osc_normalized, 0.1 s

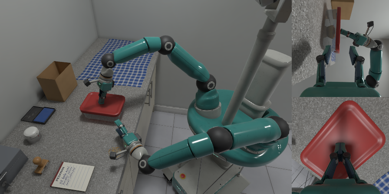R 615 -417 88, 34 1 -94, 2 -100 0, 0. L 615 -223 76, 2 -100 0, 0 0 100, 49. Camera 809 305 759, -41 -62 -67, -83 56 0

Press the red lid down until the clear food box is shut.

[0.039, -0.066, 0.047, -0.002, -0.003, 0.002, 0.65, -0.004, 0.089, 0.065, -0.003, -0.002, -0.010, -0.39]
